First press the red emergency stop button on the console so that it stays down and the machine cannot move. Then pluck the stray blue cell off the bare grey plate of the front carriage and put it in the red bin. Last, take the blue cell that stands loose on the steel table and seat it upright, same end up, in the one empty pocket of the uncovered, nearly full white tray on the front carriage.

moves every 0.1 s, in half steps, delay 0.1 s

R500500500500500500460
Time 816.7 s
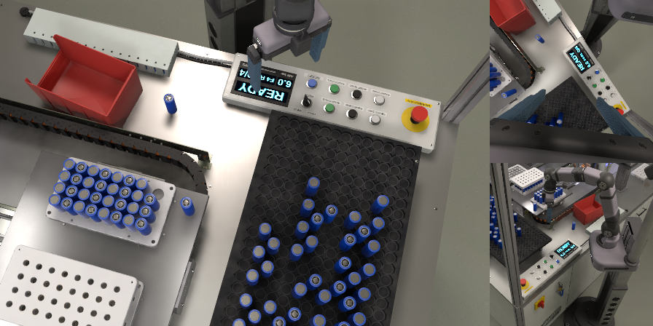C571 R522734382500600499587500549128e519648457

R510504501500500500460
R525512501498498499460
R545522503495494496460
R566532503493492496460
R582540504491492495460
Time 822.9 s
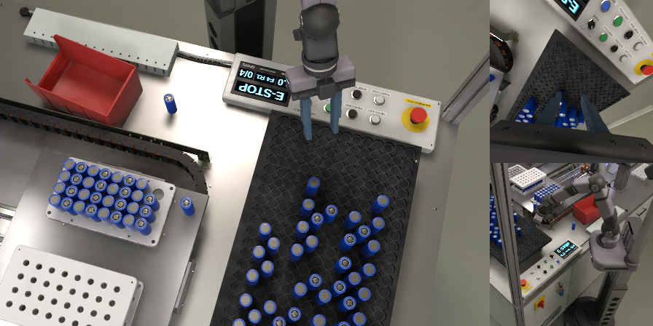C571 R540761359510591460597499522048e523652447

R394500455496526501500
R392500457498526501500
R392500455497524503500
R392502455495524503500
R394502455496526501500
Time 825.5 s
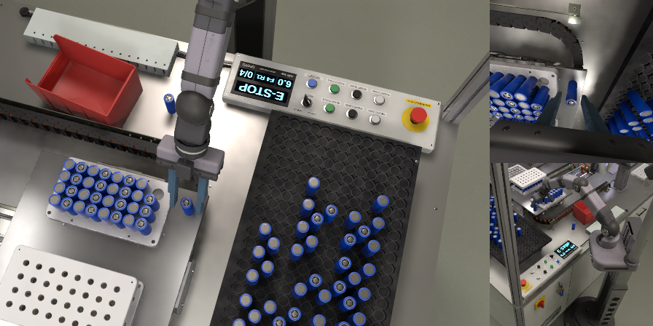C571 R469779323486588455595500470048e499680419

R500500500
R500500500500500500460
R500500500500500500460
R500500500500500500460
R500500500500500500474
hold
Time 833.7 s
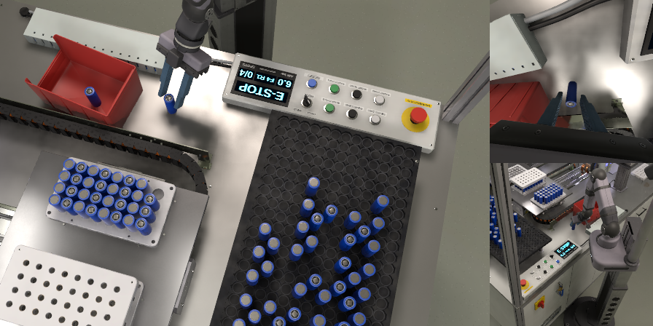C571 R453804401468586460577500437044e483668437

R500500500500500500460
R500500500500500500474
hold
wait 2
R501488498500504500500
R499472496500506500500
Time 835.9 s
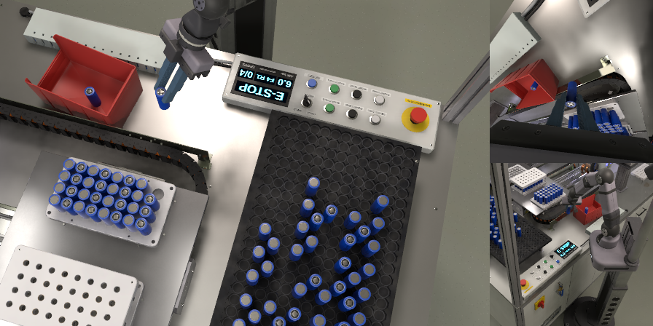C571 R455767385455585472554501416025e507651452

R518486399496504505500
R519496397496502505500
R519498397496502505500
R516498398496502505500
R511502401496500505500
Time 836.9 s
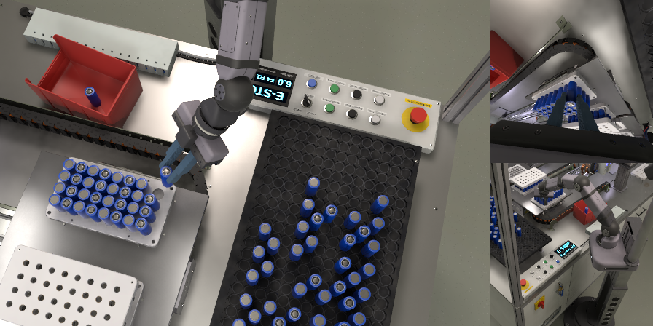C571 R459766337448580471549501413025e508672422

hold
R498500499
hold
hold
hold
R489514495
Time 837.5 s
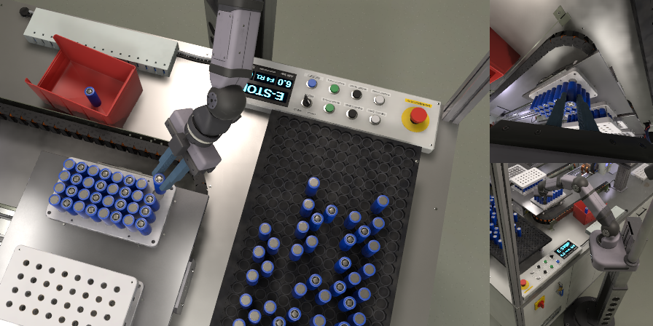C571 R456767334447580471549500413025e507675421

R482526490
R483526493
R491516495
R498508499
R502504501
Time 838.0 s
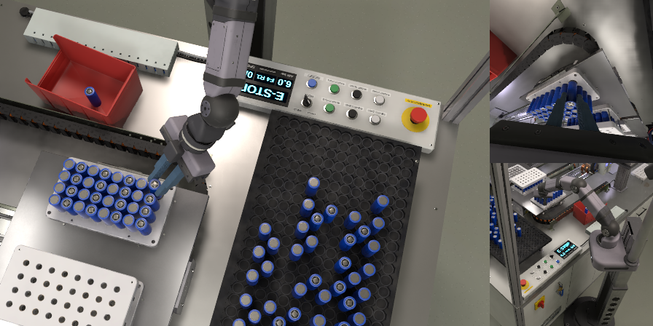C571 R453772333447580471549500413025e505678418

R504504501
R504506501
R502506501501500498500
R500510500502500494500
R498512499504500493500
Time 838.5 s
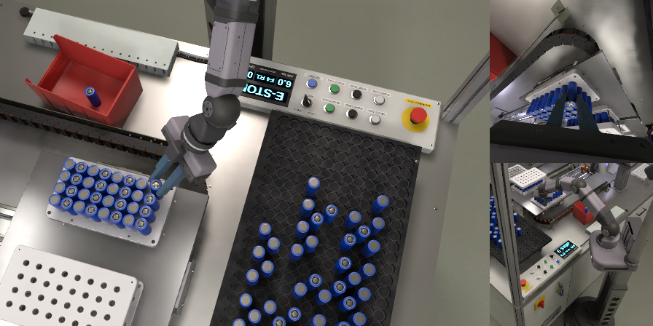C571 R453773333447580471549500413025e505679418

R496516499504500493500
R496520499
R498522499502500494500
R498524499
hold
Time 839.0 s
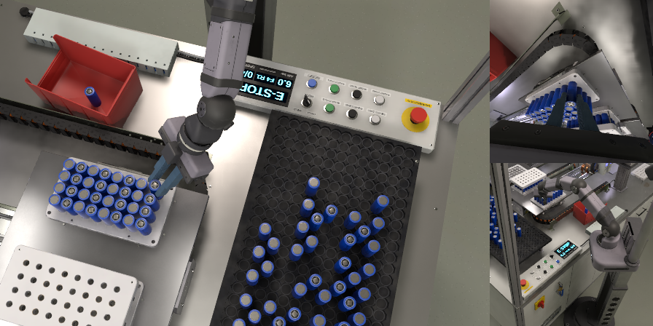C571 R453773333450582472549500413025e504680417

hold
R499510502499500502500
R501500502496500507500
R501498502496500505500
R499500502
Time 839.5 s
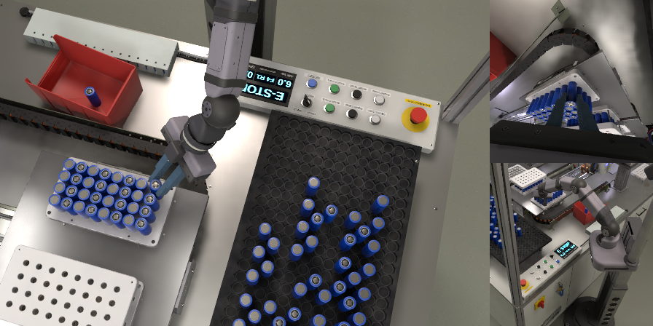C571 R453773333447579471549500413025e505679418

R499500502
R501502502
R503502503
R505502504
R501504502502500499500
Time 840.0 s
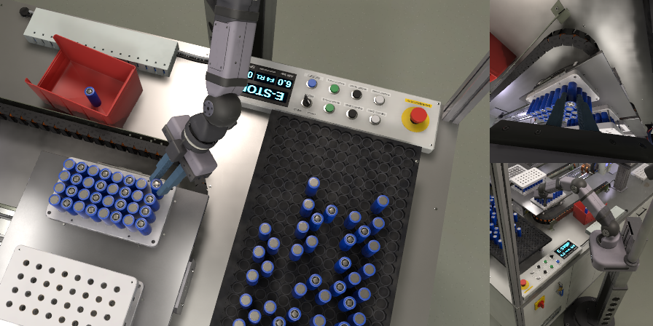C571 R454773333447579470549500413025e505678418

R500506500504500495500
R498510499504500493500
R498510499504500493500
R498508499504500495500
R498506501
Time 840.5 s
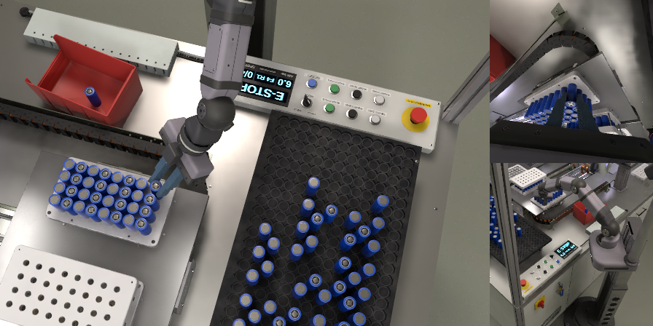C571 R453775333451582472549500413025e504680417

R499504502501500498500
hold
hold
R500504500500500500515
R500504500500500500512
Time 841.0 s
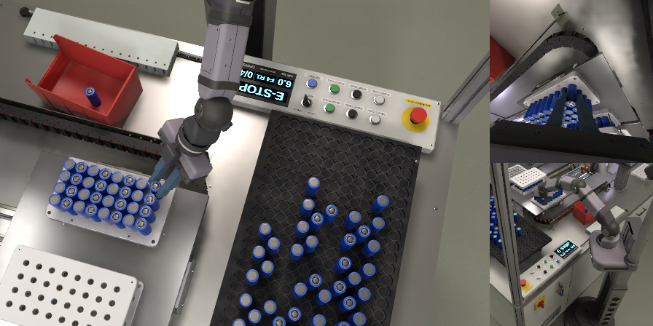C571 R453775333451583472549500413025e503680417

hold
R498500499
R499498502
R507488504
R515478507
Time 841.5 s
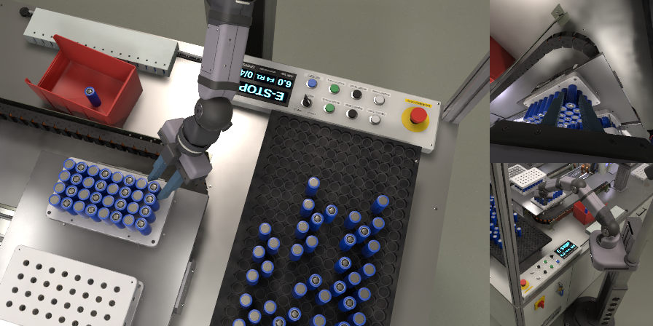C571 R453776333451583473549500413037e503680417

R522466511
R529452515502500501523
R534438519
R536430519
R530432518
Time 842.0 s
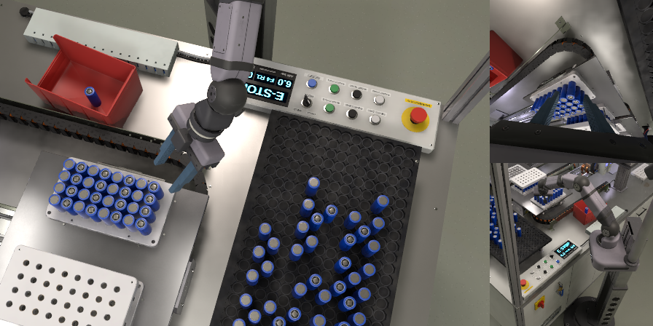C571 R460763337451583473549500413060e507672422

R526442516
R519460512
R513474506
R506488502
hold
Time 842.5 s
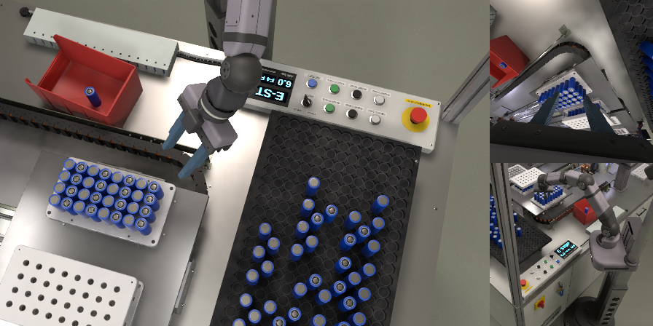C571 R466751340451583473549500413060e511664429

hold
hold
hold
hold
hold
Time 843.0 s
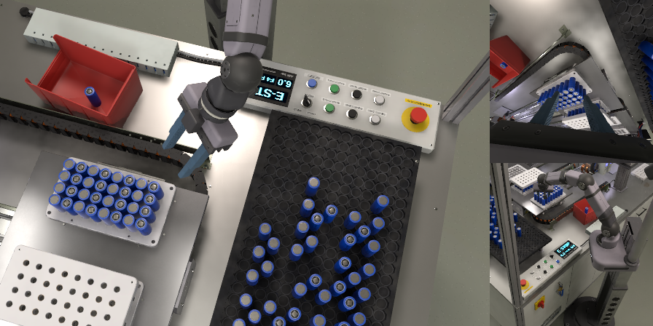C571 R466751340451583473549500413060e511664429

hold
hold
hold
hold
hold
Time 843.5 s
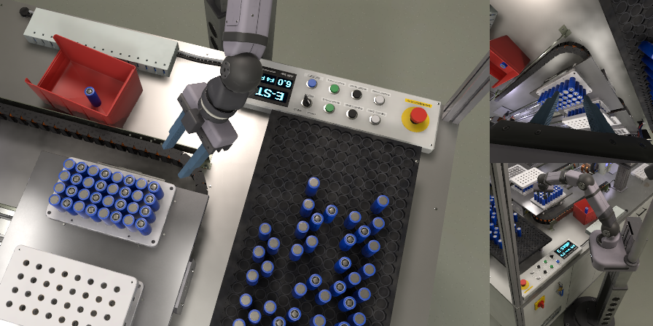C571 R466751340451583473549500413060e511664429

done
